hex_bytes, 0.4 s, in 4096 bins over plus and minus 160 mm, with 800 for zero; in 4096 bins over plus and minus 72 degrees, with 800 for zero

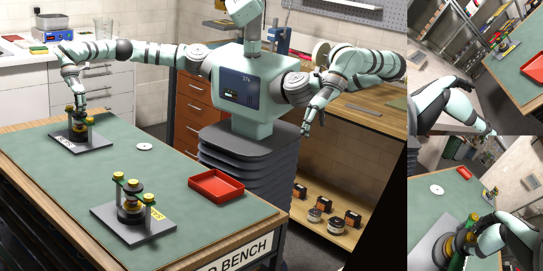R -390 629 1619, 0 100 0, 50 0 -87, 20, tips 13 24 104, 20 57 105, 5 57 105. L 333 485 1225, 0 100 0, 65 0 76, 81, tips 13 10 103, 18 -89 104, 3 -90 105. Camera 767, 3 40 92, 100 -7 0

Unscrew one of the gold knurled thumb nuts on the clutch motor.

7F08018008047F5637B5F80376882A80686781280586381C7FA8008028008007FF000800800800800800800800800800
